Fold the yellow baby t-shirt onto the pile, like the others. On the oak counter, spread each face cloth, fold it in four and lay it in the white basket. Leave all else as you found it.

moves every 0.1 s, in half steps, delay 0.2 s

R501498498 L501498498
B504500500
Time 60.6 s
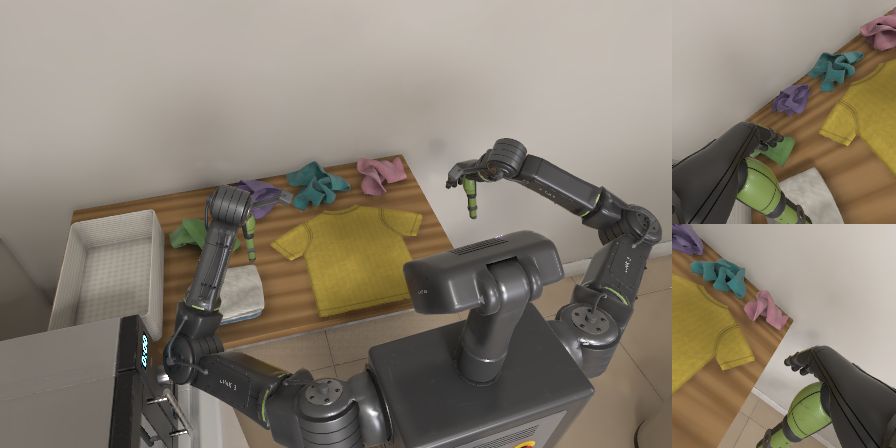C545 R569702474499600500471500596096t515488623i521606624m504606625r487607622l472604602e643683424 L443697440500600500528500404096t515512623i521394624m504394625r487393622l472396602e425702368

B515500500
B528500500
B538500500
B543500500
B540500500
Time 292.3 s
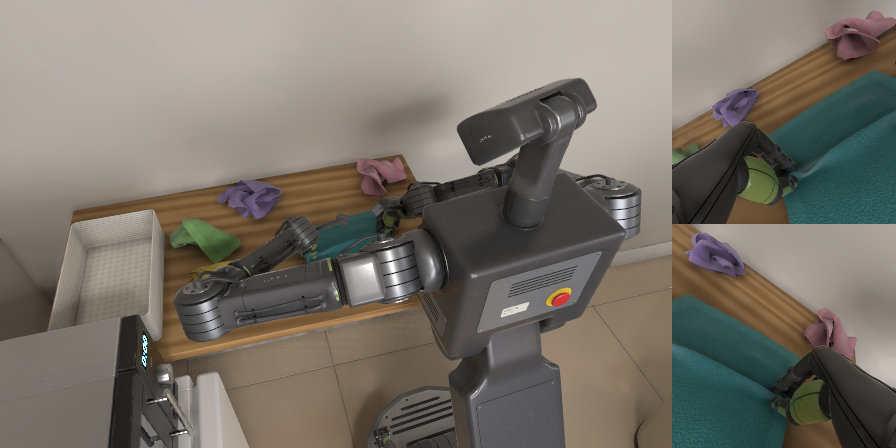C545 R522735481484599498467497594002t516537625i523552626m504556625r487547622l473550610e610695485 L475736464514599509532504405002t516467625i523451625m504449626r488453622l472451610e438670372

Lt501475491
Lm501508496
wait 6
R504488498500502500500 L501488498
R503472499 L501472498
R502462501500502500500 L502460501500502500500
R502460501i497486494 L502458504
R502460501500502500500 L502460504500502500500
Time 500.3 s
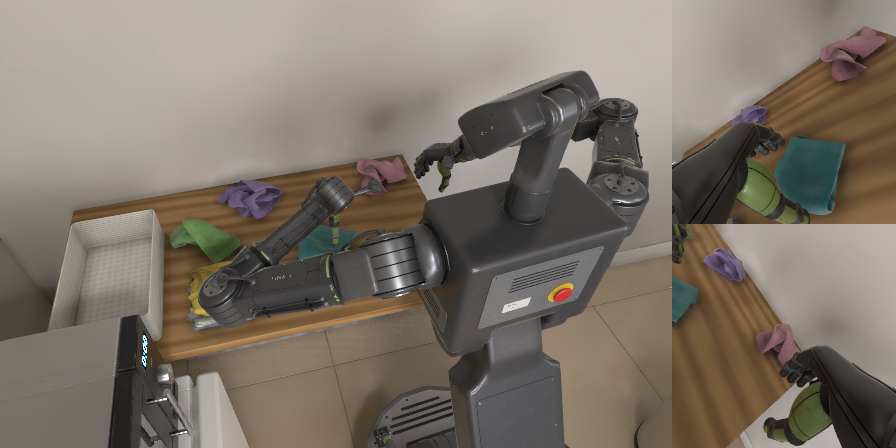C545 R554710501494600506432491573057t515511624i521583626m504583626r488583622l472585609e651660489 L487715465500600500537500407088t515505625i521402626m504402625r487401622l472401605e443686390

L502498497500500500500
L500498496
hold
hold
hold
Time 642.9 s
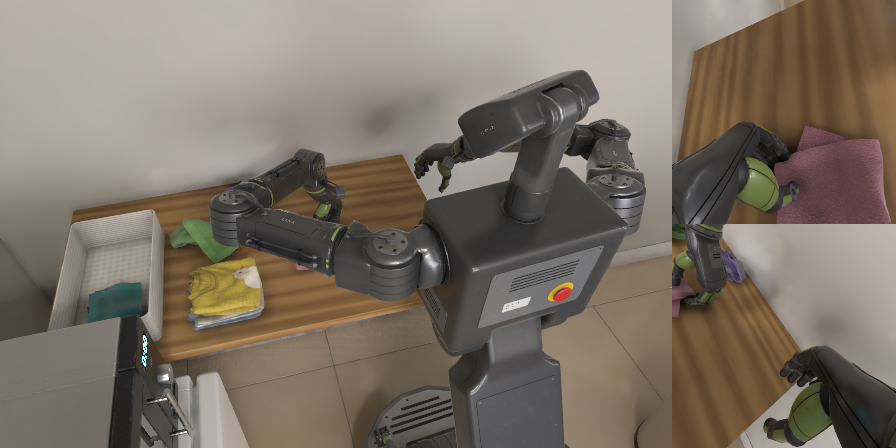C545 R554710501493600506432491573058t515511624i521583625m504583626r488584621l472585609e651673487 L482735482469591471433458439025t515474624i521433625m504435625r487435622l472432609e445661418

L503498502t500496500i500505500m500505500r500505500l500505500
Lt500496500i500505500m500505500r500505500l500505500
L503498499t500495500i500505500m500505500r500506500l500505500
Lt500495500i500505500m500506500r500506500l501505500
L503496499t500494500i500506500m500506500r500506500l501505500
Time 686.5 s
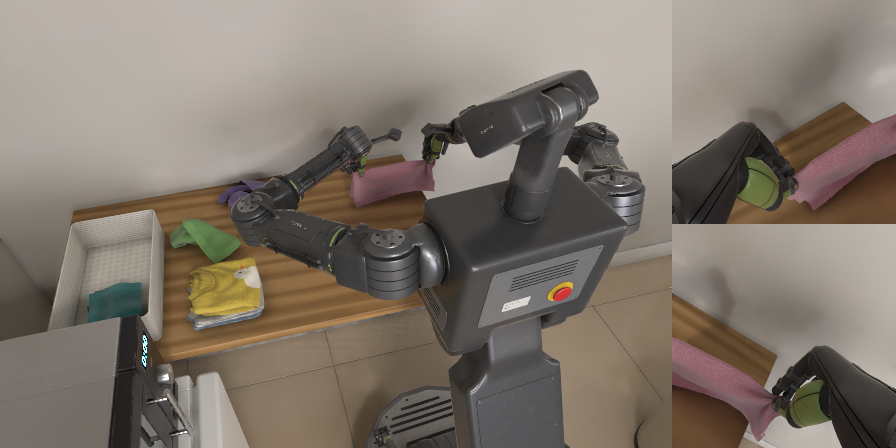C545 R556709524482598508477488597001t515537624i522552626m503554625r487547621l472549609e646678488 L508709514512598515523512403001t515470624i519454624m504454625r487453622l472451609e453673427

R508516467506500501500 L508516467506500501500
R507516469506500501500 L507518469506500501500
R508518472506500501500 L508518472506500501500
R507518474506500501500 L507518474504500500500
R507518474 L507518474504500500500e495508485
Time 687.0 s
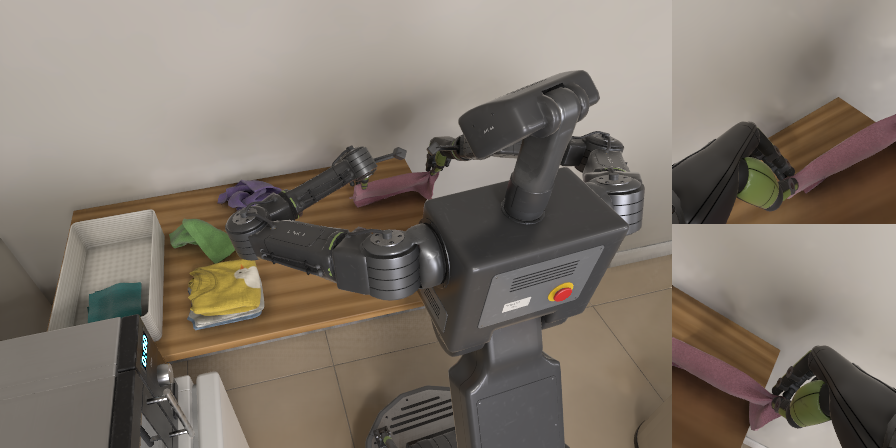C545 R558713516480597514477481596001t515537624i522552626m503554625r487547621l472549609e650682485 L510714506511597521522518404001t515470624i518454624m504453625r487453622l472451609e450677422

R505518473503500502500 L507518474506500501500
R505518473506498501500 L507518474506500501500
R507520474506500501500 L505518473505500503500
R507518474506500501500 L507518474505500503500
R507518474506500501500 L507518474504500500500
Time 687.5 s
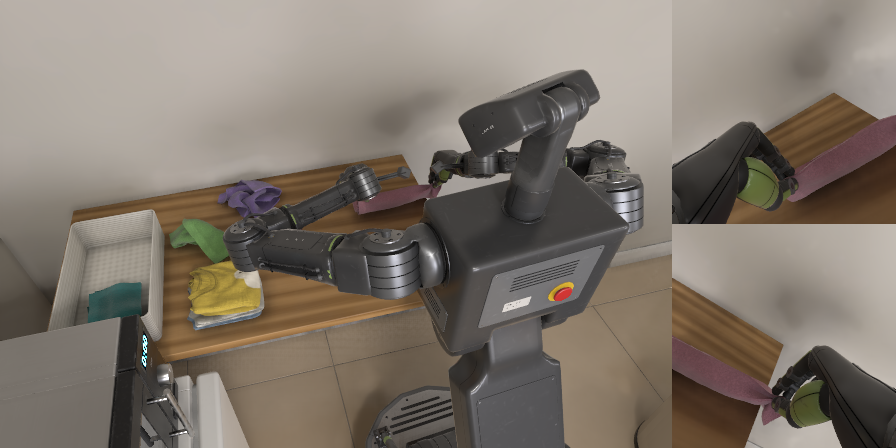C545 R559719510479596519477476594001t515537624i522552626m503554625r487547621l472549609e652686482 L512719499510596526522524405001t515470624i518454624m504453626r487453622l472451609e449681417

R507518474506500501500 L507518474504500500500
R507518474506500501500e505512491 L507518474506500501500
R507518474506500501500e505512491 L507518474508500502500
R508518472508500502500e505516489 L507518474508500502500
R508516472508500502500 L507518474508500502500
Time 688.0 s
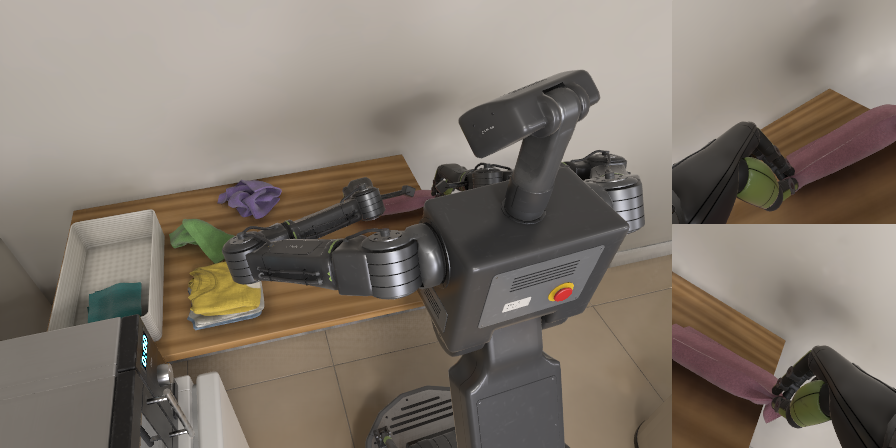C545 R561724503478594524478471593001t515537624i522552626m503554625r487547621l472549609e654691479 L513725492509595531522529407001t515470624i518454624m504453626r487453622l472451609e449685413

R508516472506500501500 L508518472508500502500
R505516473508500502500 L506516471508500502500
R505518473508500502500 L505516473509500501500
R508518472508500502500 L507518474509500501500e501512484
R508516472508500502500 L508518472506500501500
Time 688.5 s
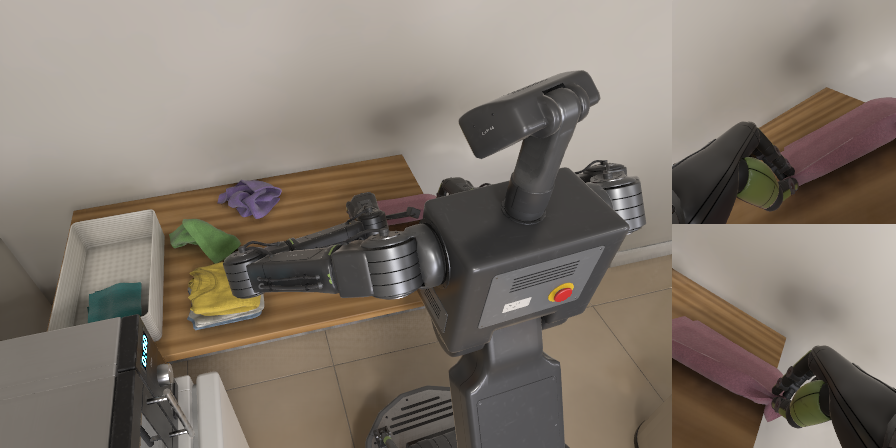C545 R562730496476592531478464591001t515537624i522552626m503554625r487547621l472549609e655696475 L515730485507592538521536409001t515470624i518454624m504453626r487453622l472451609e449690407

R507516474506500501500 L507514474506500501500
R503508483504500500500 L506508483
R502502492 L501502494502500501500
hold
hold
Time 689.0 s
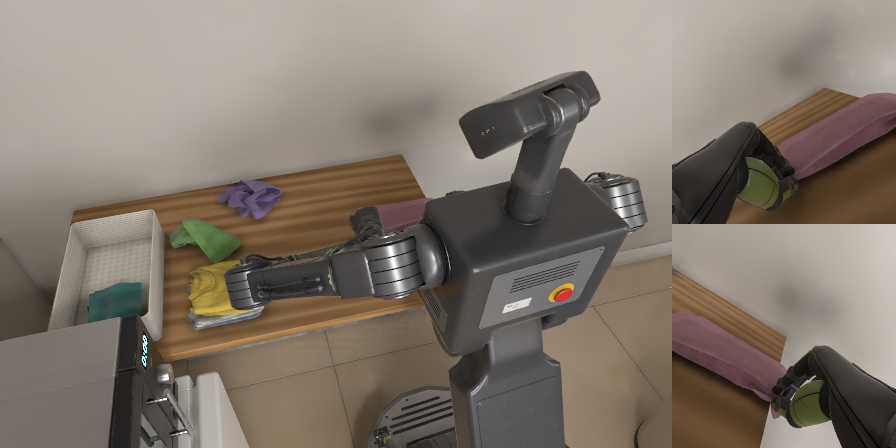C545 R564734490474589537479458588001t515537624i522552626m503554625r487547621l472549609e656701472 L516734479506590544521542412001t515470624i518454624m504453626r487453622l472451609e449694403

R502498497498500499500m501495497r500501501l500501501 L502498497497500501500m501505497
R501496494494500499500t501510496i498495498m501503499r499509502l498507502 L501496494496500500500t501487496i501501499m500496499r499492501l498493502
R501496494492500498500t500491500i499514501m500516501r499520502l498520502 L502494492494500499500t500504500i502479504m499478503r499481502l497481502
R501496494494500499500t500477500i499526499m500521500r499527500l500527500 L502494492492500498500t500516500i502469501m500471500r499472501l500470500
R502494492494500499500t500474501i500525499r500524499l502525499 L502494492492500498500t499521501m500478500r500476499
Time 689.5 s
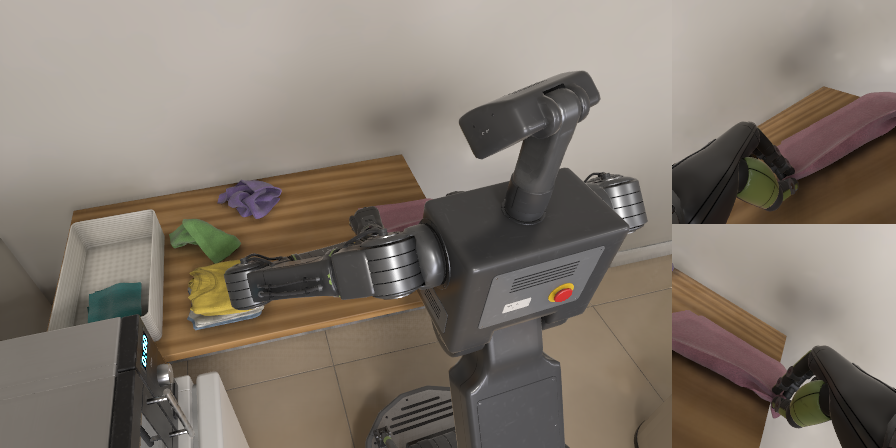C545 R564734490475590535479460589002t515538624i522553626m504555625r487549622l471551610e656701472 L516734479506590542521540411002t515469624i519453624m504452625r487451622l472449610e449693403

R502494492494500499500t500483500i500516498m500512499r501514498 L502494492494500499500t500514500i501483498m501487498r501486498
R503494495494500499500t500494500i500506499m500506500r501507499l502507499 L501494494494500499500t500505500m500493499r501493498l501494499
R503494495494500499500l501502499 L501494494494500499500i500497500
R501494494494500499500 L501494494494500499500
R501494494494500499500e498490508 L503496495494500499500
